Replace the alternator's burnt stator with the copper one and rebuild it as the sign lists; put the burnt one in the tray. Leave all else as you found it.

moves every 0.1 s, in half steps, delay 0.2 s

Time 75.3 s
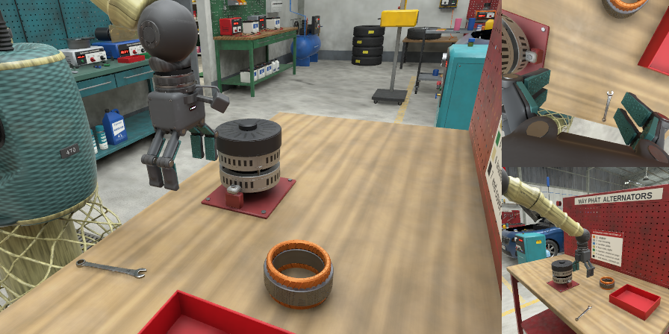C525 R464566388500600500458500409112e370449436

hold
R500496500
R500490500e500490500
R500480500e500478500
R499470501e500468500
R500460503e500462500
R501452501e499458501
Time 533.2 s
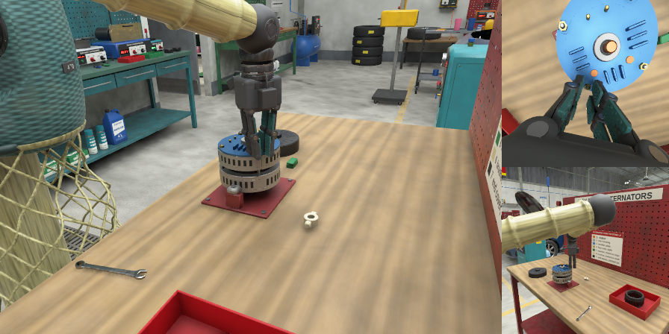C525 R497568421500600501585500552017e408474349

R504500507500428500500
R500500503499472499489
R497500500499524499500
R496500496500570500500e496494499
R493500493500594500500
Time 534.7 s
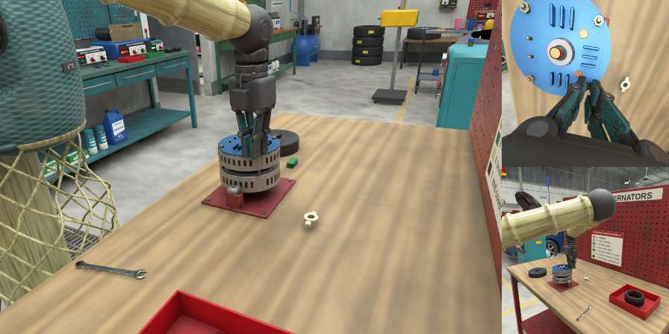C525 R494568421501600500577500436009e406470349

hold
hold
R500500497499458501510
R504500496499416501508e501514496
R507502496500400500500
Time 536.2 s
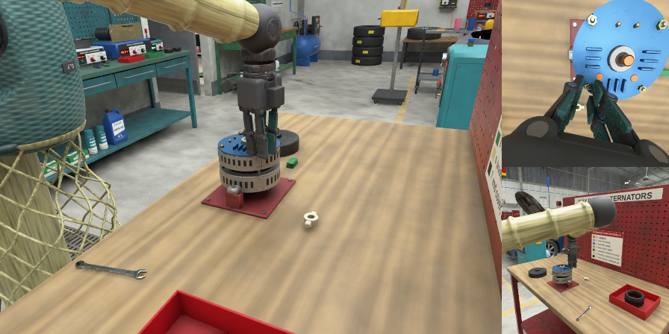C525 R498568422500600501550499587017e409476349

R497502497500532500500
R496502493499578499500e496492499
R493500493499598499500e493488499
R491500494500604500500e493488499
R490500496500606500500e494488500
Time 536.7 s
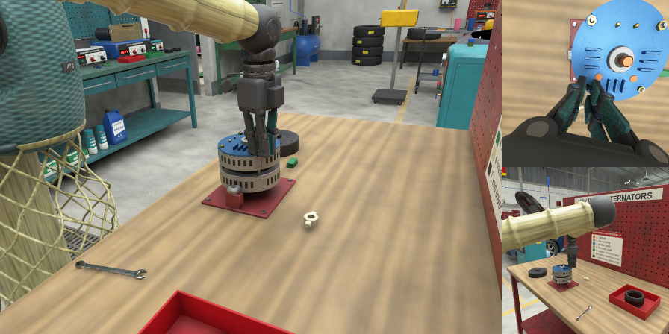C525 R497568421501600500577499564009e408475349

R489500497500604500500e494486500
R490500499500602500500e496486501
R489500500499600501500e497484503
R490500502499600501500e499484504
R490500504500602500500e499484504
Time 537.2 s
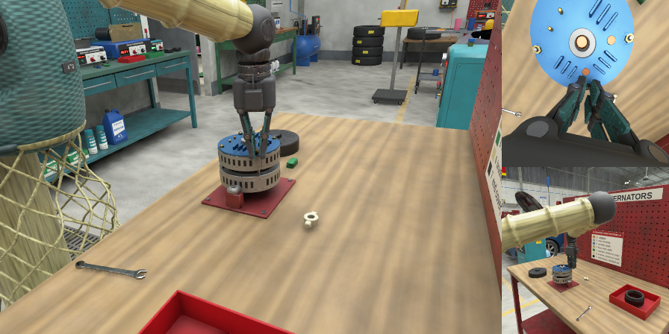C525 R495568421501600500599499483009e407472349

R490500504500600500500e500484506
R493500504500568500500e501490504
R496500501499524501508
R500500497500472503500
R503502494501428501500e500516494
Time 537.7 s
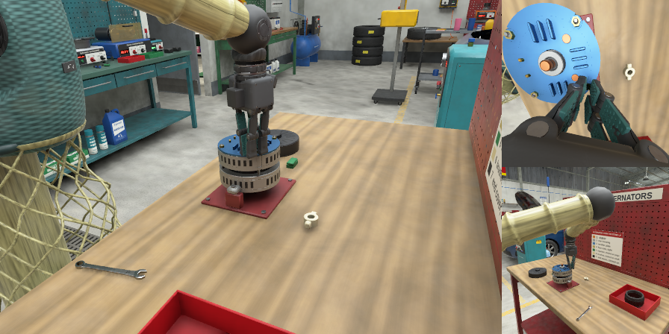C525 R493568422501600500560499420012e407468350

R507502496500406500500
R507502496500400500500e501516496
R508502497500400500500e503518497
R510502498500400500500e504518499
R510502501499398499500e506516500
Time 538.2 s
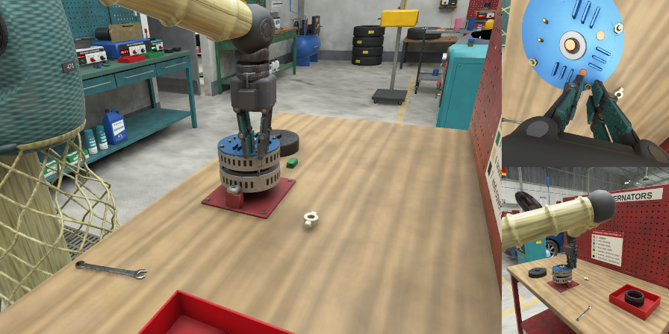C525 R495568420500600501599500488017e407472349

R510502504499398499500e507512501
R509502506499398499500e509512503
R509502506499398499500e509512503
R507502507500400500500e507514501
R504502507500430500500
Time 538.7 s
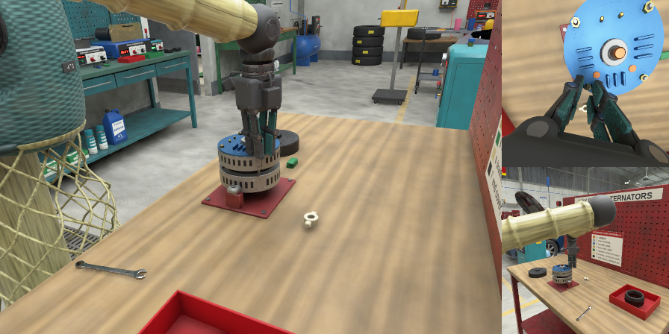C525 R497568421500600500574500567017e408475349

R500502506500472500489
R497502500500524500500
R494502494499570499500e496492499
R493502493499596499500e494494497
R491502494500602500500e493488499
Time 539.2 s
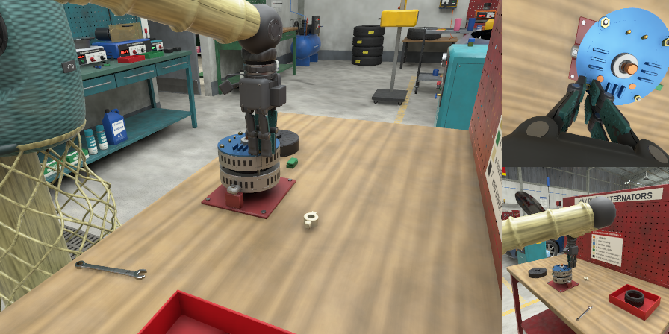C525 R498568421501600500562499579009e408476349

R490502496500604500500e494486500
R489502497499604501500e496486501
R490502499499602501500e496486501
R489502500500600500500e497486503
R489502503500600500500e497484503
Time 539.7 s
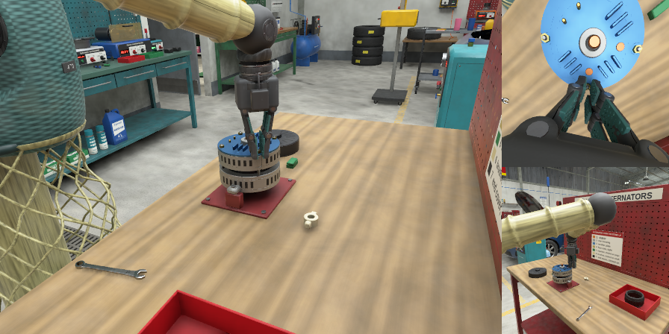C525 R496568420501600500600499496009e407473349

R490502504500600500500e500484506
R492502506499600501500e503488506
R493502504499574501500
R496502501501534501500
R497502500
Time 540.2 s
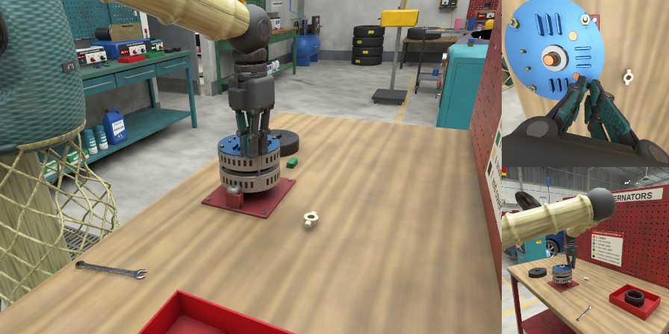C525 R494568421501600499565499424009e407469350

R497502500500502500500
hold
hold
R500502497499458501510
R506502494499416501508e501514496
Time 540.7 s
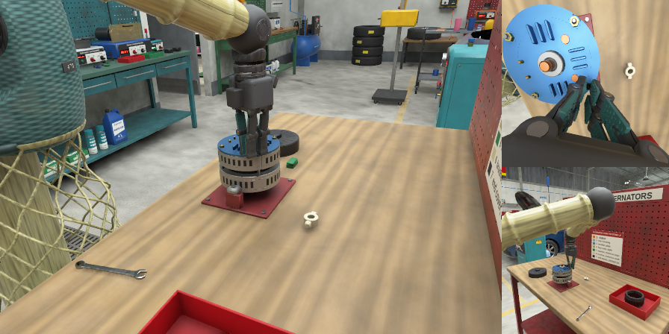C525 R493568422501600500559499419009e406469350

R507502496499400501500e501518496
R507504496499400501500e501518496
R508504497500400500500e503516497
R510502498500400500500e504514499
R511502500499400501500e507512501
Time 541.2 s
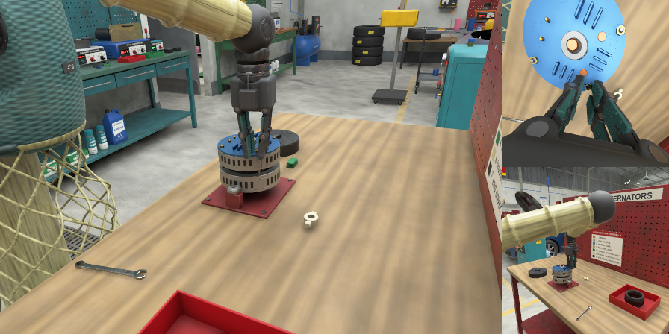C525 R495568421500600501600500492017e407472349

R511502503499398501500e507512501
R509502506499396499500e506514500
R506502508499398499500e506514500
R504502510500404500500e507514501
R503504508500436500500
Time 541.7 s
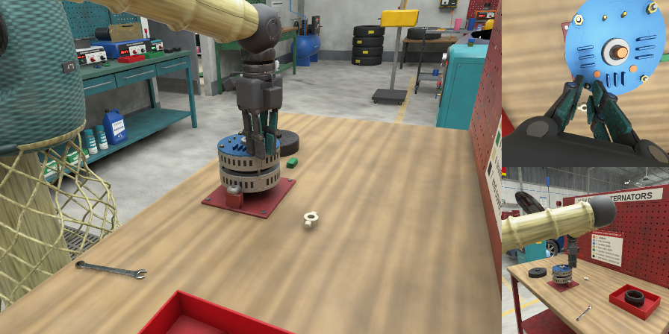C525 R498568421500600500565500576017e408476349

R500502503500480500489
R497502497500534500500
R494502494500578500500e496494499
R493502493500598500500e493488499
R491502494500604500500e493488499
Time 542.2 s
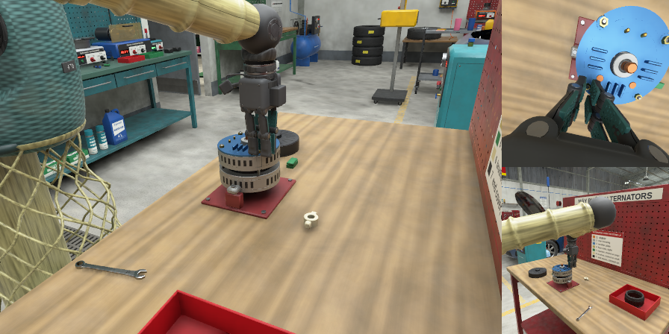C525 R498568422500600501557499582010e409476349

R490502496500604500500e494486500
R489502497499604501500e496490499
R489502500499604501500e497490500
R490502502500602500500e497484503
R489502503500602500500e497480506
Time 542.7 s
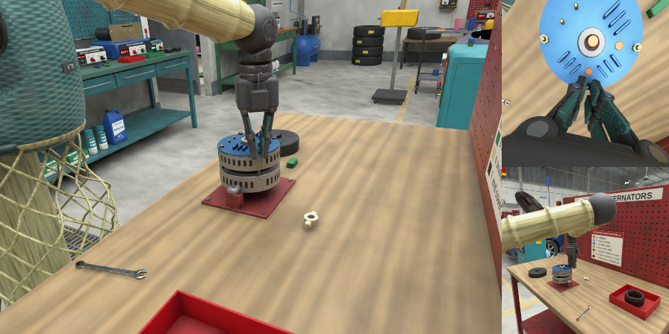C525 R495568420500600501600500492009e407473348

R490502504499602501500e500484506
R492502506499600501500e502484507
R493502504499566501500e503490506
R497502503500526500510
R501502499500474500508
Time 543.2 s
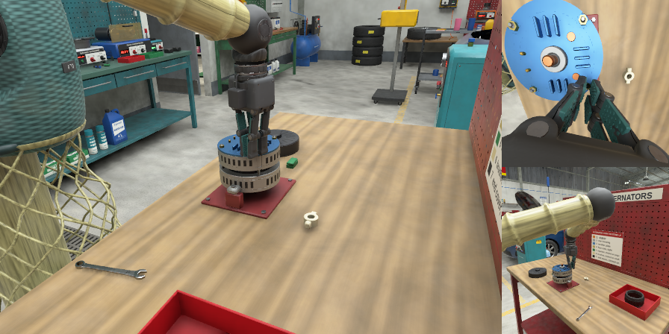C525 R494568421500600500564500423009e407469350

R504502496500428500500e501514496
R506504494499406501500
R508502494499400501500e503516497
R508502497500400500500e503518497
R510502498500400500500e503518497
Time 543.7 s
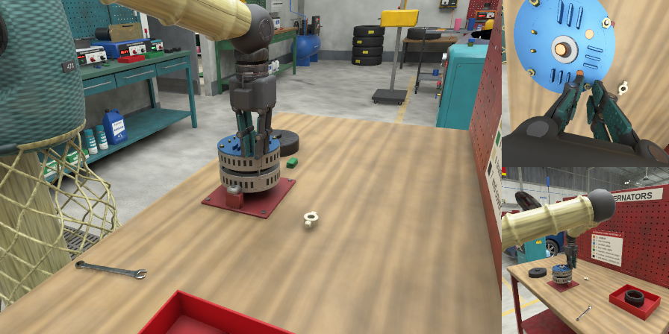C525 R495568421500600500595500470017e407471349

R510502501499400499500e506514500
R510502504499398499500e507512501
R509502506499396499500e507512501
R509502506500398500500e507514501
R507502507500400500500e507514501
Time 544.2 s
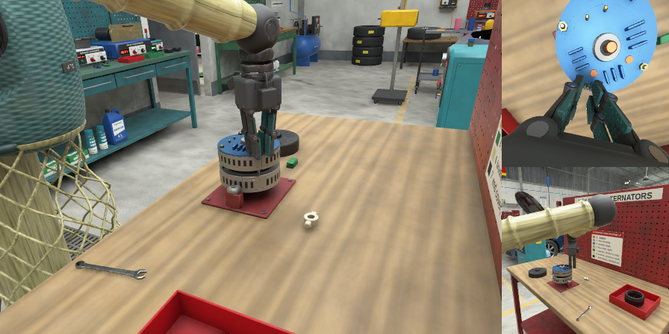C525 R497568421500600500585500552017e408475349

R504502507499428499500
R500502506499470499489
R497502500500524500500
R494502494500570500500e496494499
R493502493500596500500e494494497
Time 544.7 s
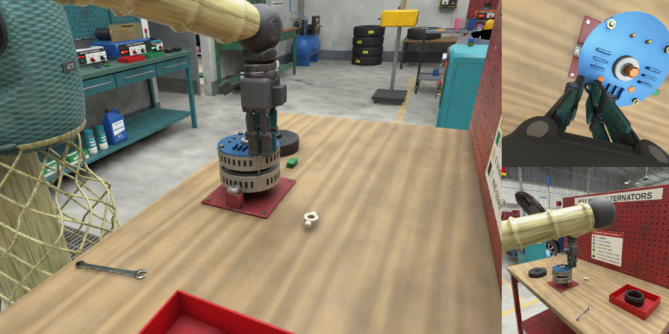C525 R498568422500600500543500590010e409477349

R491502494500604500500e494488500
R490502496500606500500e494486500
R489502497500602500500e494486500
R490502499499602501500e496484501
R489502500499602501500e497486503
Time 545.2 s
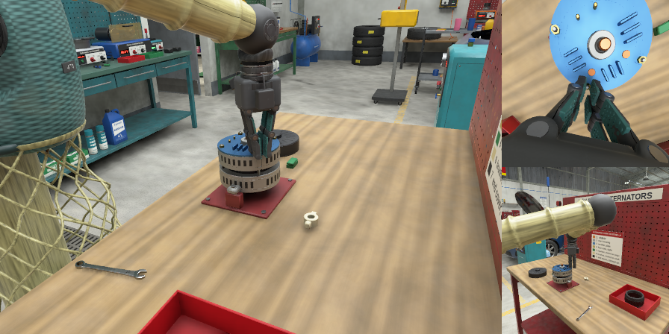C525 R496568420501600501599499515009e407473348

R489502503499602501500e499484504
R490502504500600500500e500484506
R492502506500602500500e500484506
R493502504499574501500e501490504
R496502501499536501500
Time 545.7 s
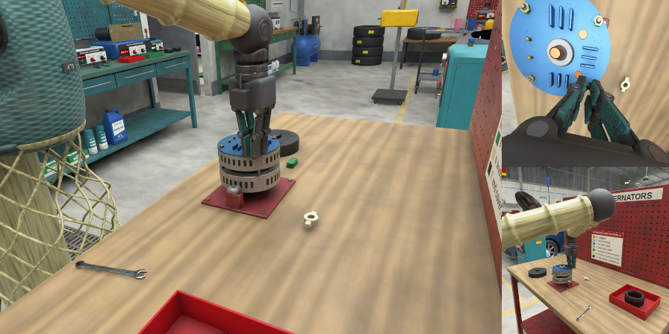C525 R494568421501600500571500429009e406469349

hold
hold
R499502499500494500510
R500502497500458500508
R504502496499420501500e500514494
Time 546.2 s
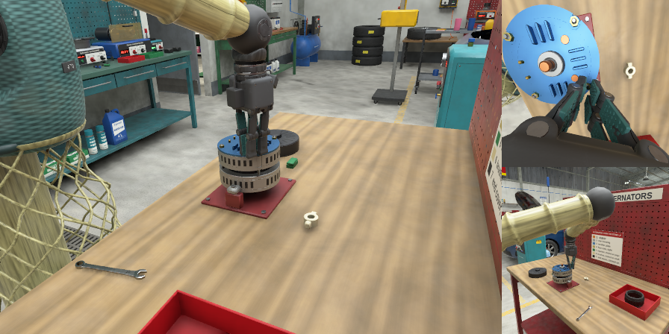C525 R493568422500600500559500419009e407469350

R507504496499402501500
R510502496500400500500e501518496
R508504497500400500500e501518496
R510502498499400501500e504514499
R511502500499400501500e507512501
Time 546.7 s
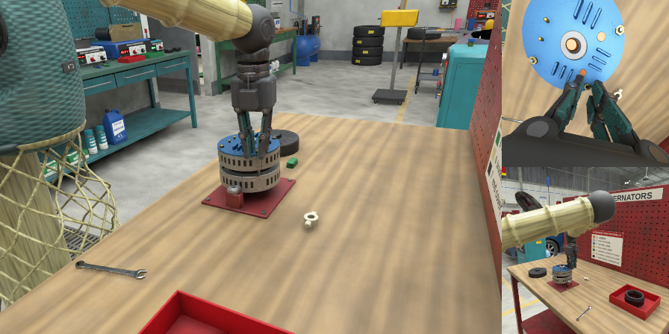C525 R495568421500600501600500492017e407473348

R510502504499398499500e506514500
R507502507500396500500e506514500
R506502508500398500500e507514501
R507502510500402500500e507512501
R502502507500436500500
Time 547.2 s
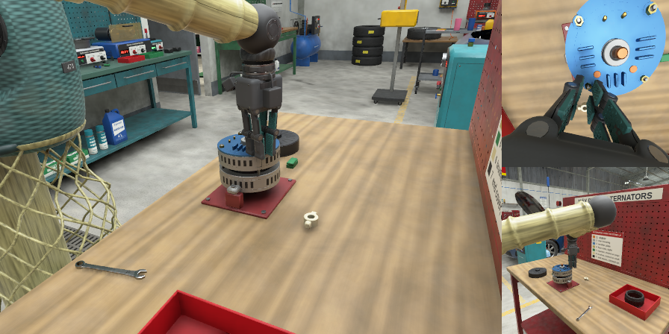C525 R498568421500600501565500576017e408476349

R500502503500482500489
R496502499499534499500
R494502494499576499500e496494499
R493502493500598500500e493490499
R491502494500606500500e494488500
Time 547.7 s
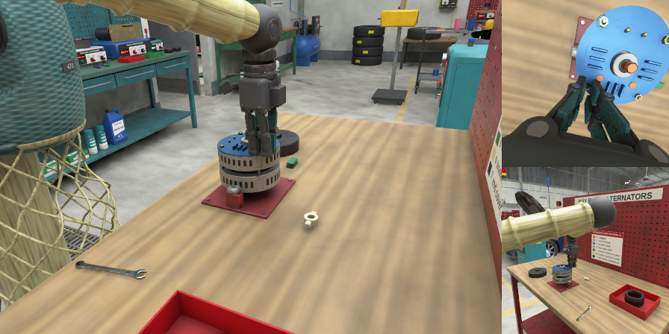C525 R498568421501600500564499577009e408476349

R490502496500606500500e494486500
R489502497500604500500e494486500
R489502500499602501500e497490500
R490502502499602501500e500490503
R489502503500600500500e499484504
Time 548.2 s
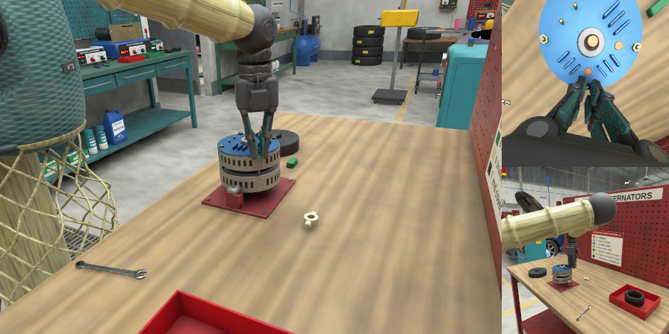C525 R496568420501600500600499502009e407473348

R490502504500602500500e500484506
R492502506500600500500e502484507
R493502504500568500500e502486507
R497502503500526500510e500494503
R501502499499474501508
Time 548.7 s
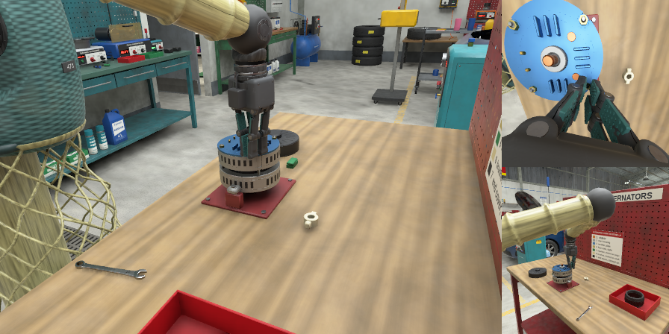C525 R493568421501600500561500421009e406469350

R504504496499430501500e501514496
R506504494500406500500
R508504494500400500500e501522493
R508504497499400501500e506520497
R510504498499400501500e506514500
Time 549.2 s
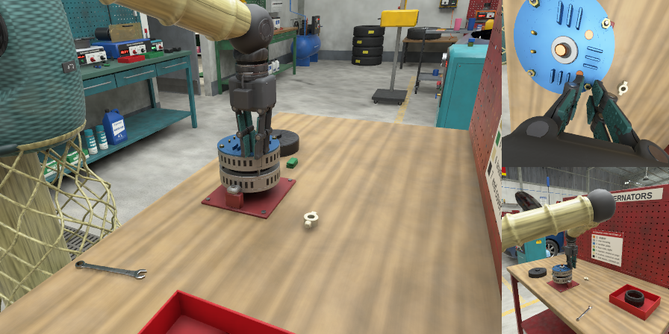C525 R494568421501600501592500461017e406471349

R510504501499398499500e506514500
R509504503499398499500e506514500
R509504506500398500500e509514503
R509504506500398500500e509514503
R507504507499400499500e507508504
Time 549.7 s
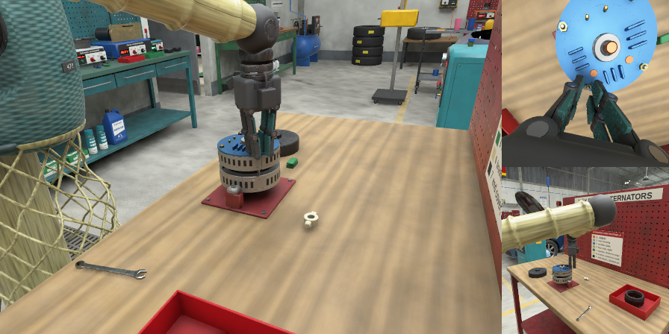C525 R497568421500600500586500552017e408475348

R503504506499430499500e506508503
R500504506500470500490
R497504500499522501500
R494504494499570501500e497492500
R493504493500596500500e494494497
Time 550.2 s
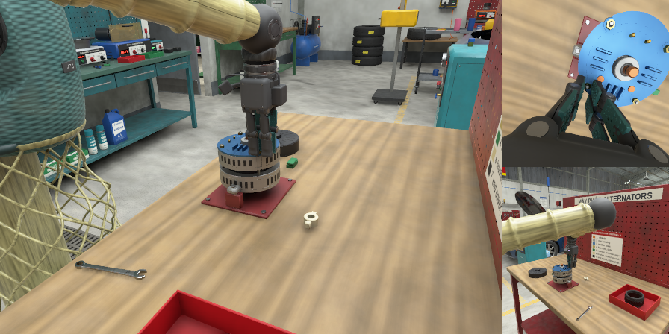C525 R498568422500600500548500588010e409477349

R491504494499604499500e494492497
R490504496499606499500e494486500
R489504497500604500500e494486500
R490504499500604500500e496486501
R489504500499604501500e499484504
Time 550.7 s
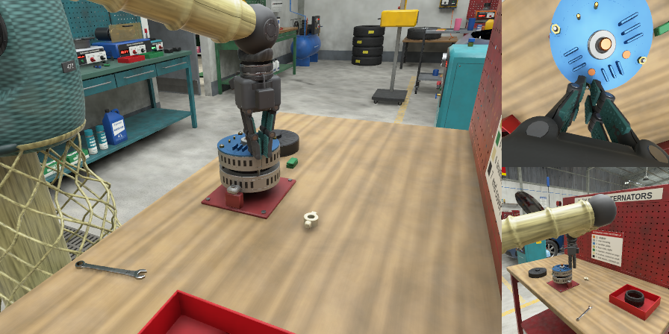C525 R496568420501600501599499516011e407474348

R489504503499602501500e499486504
R490504504500602500500e500486506
R490504507500602500500e502484507
R494504506500578500500e504488507
R499504504499538501500e504496504
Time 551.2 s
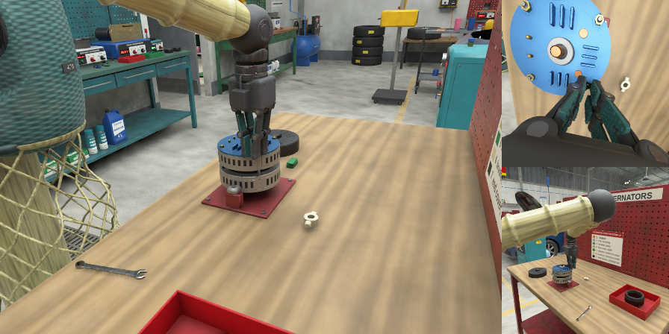C525 R493568421501600500571500430011e406470349

hold
hold
R500500500500500500500
hold
hold
hold
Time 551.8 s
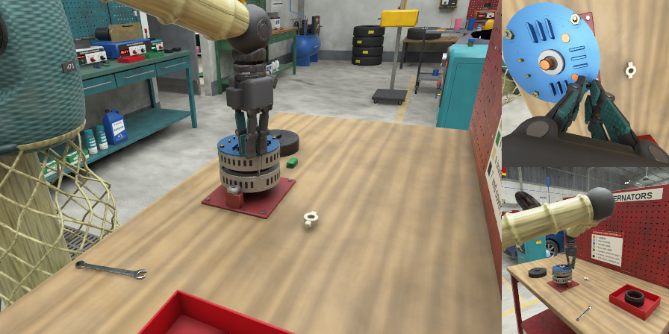C525 R493568421500600500560500420010e406469350

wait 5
R500500500500500500510
R500500500500500500507
hold
hold
R500494503
R500478503500502500500
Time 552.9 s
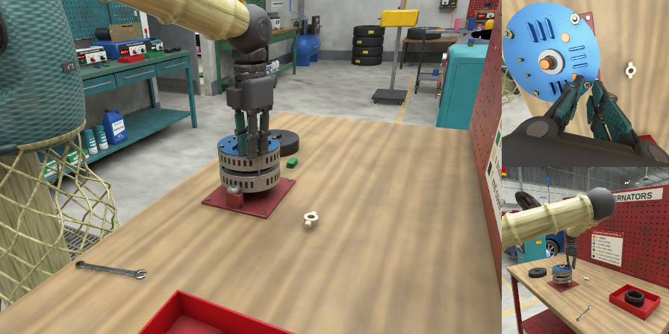C525 R493568421500600500560500420018e406469349

R500460503
R499450501
R494454497500502500500e484488493
R480474486500508500500
R460498472500514500532
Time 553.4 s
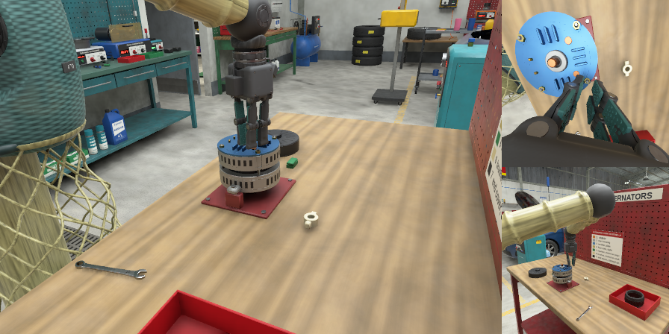C525 R493560421500600500559500419018e404465349

R438512457500522500500
R423520448500528500500e428522448
R416524444500530500500e418530443
R414526442500530500500e413532446
R416530444499530501500e409534448
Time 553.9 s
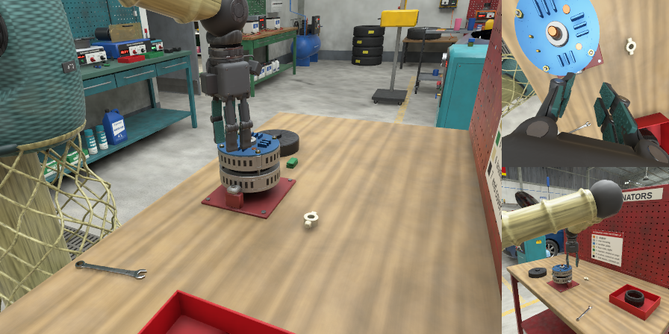C525 R478561411500600500543500410049e387469337

R414532442499532501500e407544452
R414532442499532501500e403552454
R414532442499530501500
R414534442501530501500
R417532442501530501500
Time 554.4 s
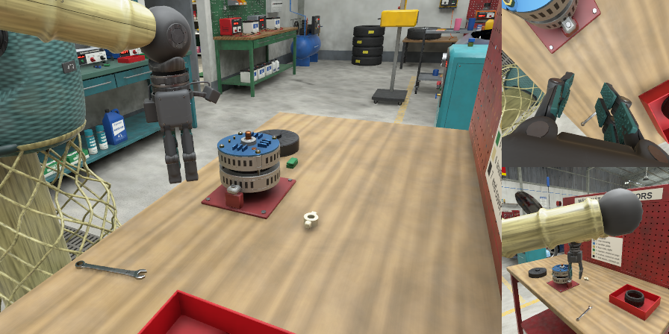C525 R455569395501600500515500401050e360482324

R416532444499530501500
R418532443499530501500
R423530448499528501500
R433528455499524501500
R454526470499516501500
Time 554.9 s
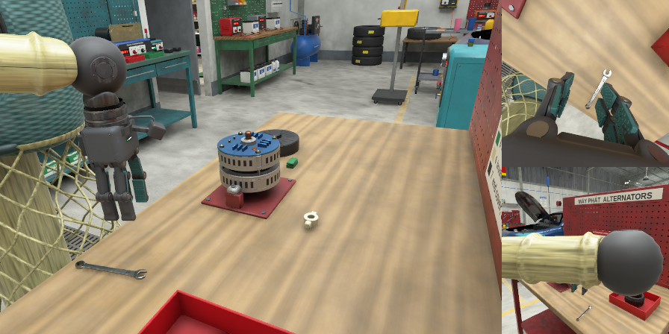C525 R433578380501600501487501401050e328506318

R477522483499508501500
R494512494
hold
R499498501499500501500
hold
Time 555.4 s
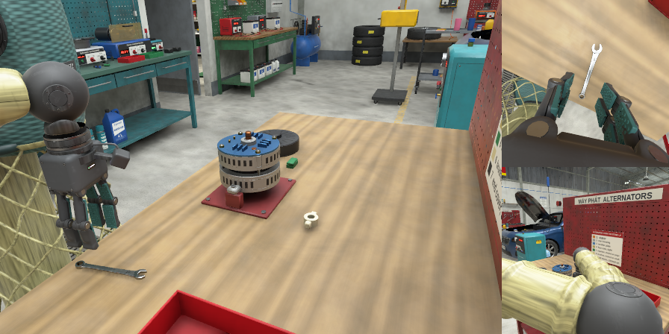C525 R425583374500600500477500403050e318514319

hold
hold
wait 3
R501516499500500500474
R503536494
R501556496
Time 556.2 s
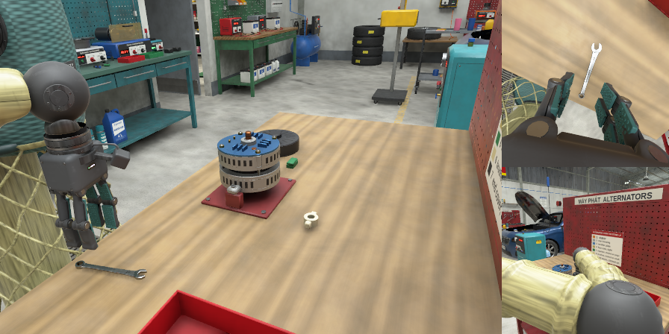C525 R424584374500600500476500403050e319514319

R500564497
R500556500
R500540500
R500526500
R499520501
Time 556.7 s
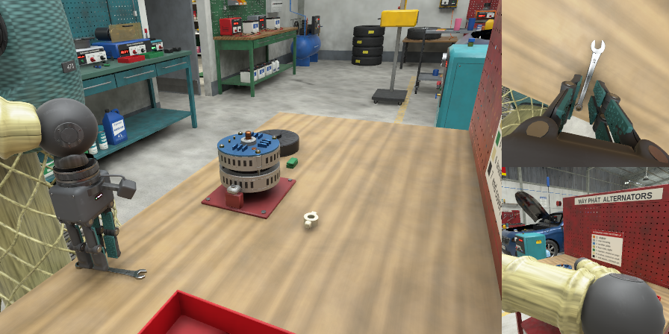C525 R425597373499600500476500403024e321512318

hold
hold
hold
R500506500500500500477
hold
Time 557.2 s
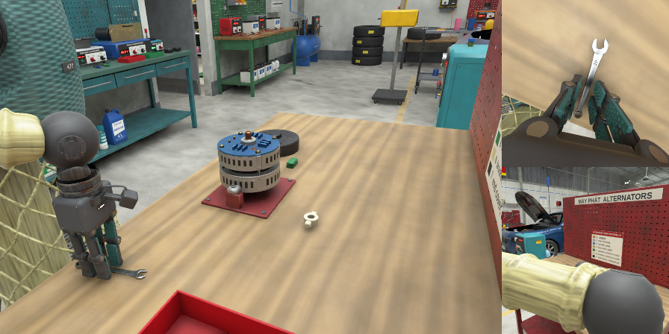C525 R424601373500600500476500403023e322511318

hold
hold
hold
hold
hold
hold
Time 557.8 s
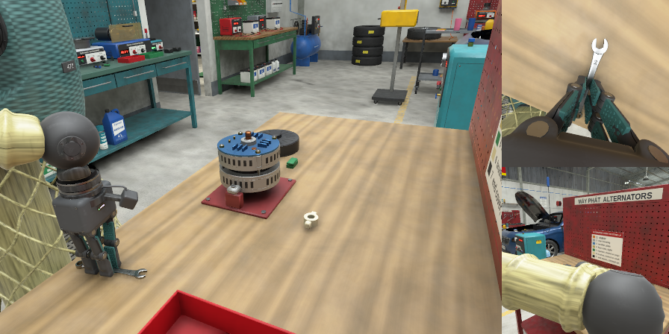C525 R425601373500600500476500403010e322511318

R504484504499496499500
R511462508499488499500
R532442525500468500500
R552434542500446503500
R567432554499432501500
R573432560500428500500e603418511
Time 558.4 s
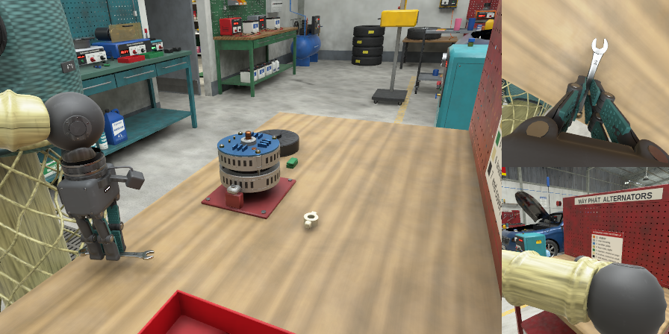C525 R431591377500600500500500400010e331504318

R573430560500426500500e602422518
R570432557500426500500
R573432557501426499500
R573434557503426500500
R576438559501422501500e587440537
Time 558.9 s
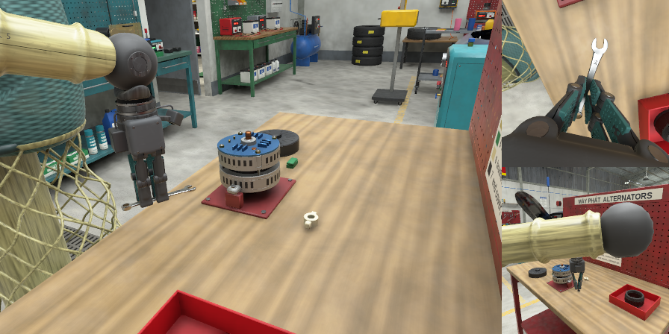C525 R450573392500600500563500423010e358482323

R576444562500420500500e588450541
R580456564501416499500e593456548
R585466565501414499500e591458552
R588478568501410499500e596472556
R589486569500408500500e594482558
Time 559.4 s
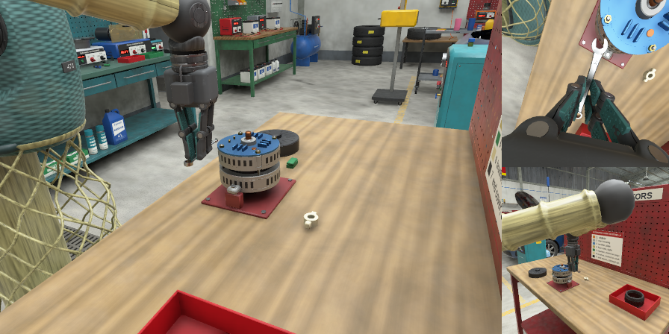C525 R469560407499600500598501480010e378470333

R588496571500408500500e593494559
R588498571501408499500e589502561
R589500569501408499500e585506562
R589500566500408497500e582510565
R589500569500406497500e580518566
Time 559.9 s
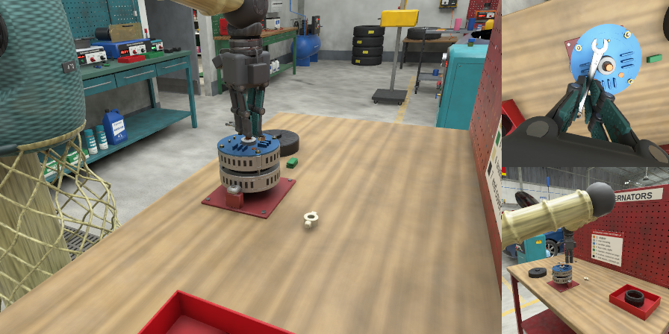C525 R494557426499600500579501561010e404465349

R588502568501408499500e576522568
R586506566501410499500e573526571
R585510562500412497500e568528571
R572520552500426497500e558532561
R553526540499444499500e543532547
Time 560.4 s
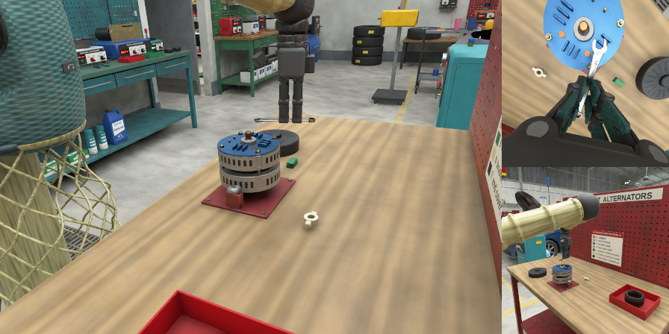C525 R520558446499600500496500600010e430472373

R529534519500468497500
R511538503500488497500
R503526497
R499508499500500500500
hold
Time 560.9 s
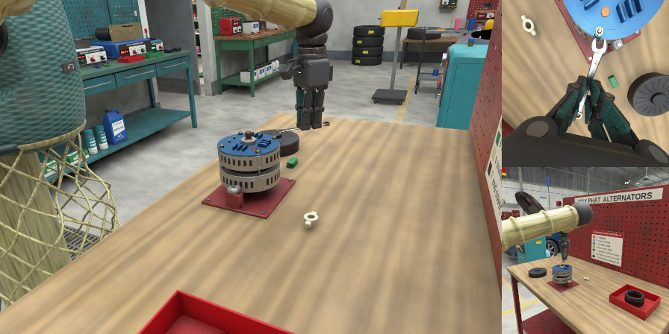C525 R527566452500600500469500595010e437477380

R500498500
hold
hold
hold
hold
